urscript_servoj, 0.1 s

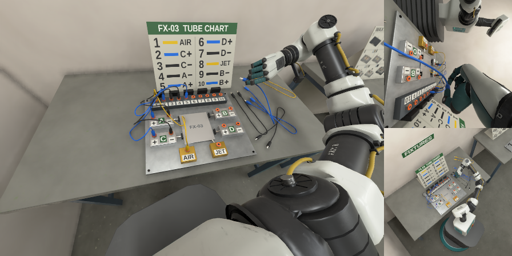R joints 33 80 77 146 -105 -127, 428 -444 178, 53 56 -63, -57 79 22, 2, tips 17 35 106, 19 58 108, 6 45 63, -10 43 56, -22 42 51. Torso joints 208. Base. Head -27 48. Camera 141 -42 486, 46 -30 -84, -45 -89 7
servoj([0.5845, 1.3941, 1.3428, 2.5511, -1.8380, -2.2081])
rq_move(251)
set_thumb([0.017, 0.035, 0.106])
set_index([0.019, 0.058, 0.108])
set_middle([0.006, 0.045, 0.063])
set_ring([-0.010, 0.043, 0.056])
set_little([-0.022, 0.042, 0.051])
set_torso([0.208])
set_base([0.000, 0.000, 0.0000])
set_head([-0.4687, 0.8382])

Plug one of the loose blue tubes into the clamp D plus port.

servoj([0.5579, 1.3852, 1.4594, 2.6148, -1.8485, -1.9447])
rq_move(255)
set_thumb([0.019, 0.050, 0.098])
set_index([0.021, 0.043, 0.099])
set_middle([0.006, 0.044, 0.063])
set_ring([-0.010, 0.044, 0.056])
set_little([-0.021, 0.042, 0.051])
set_base([0.000, 0.000, 0.0005])
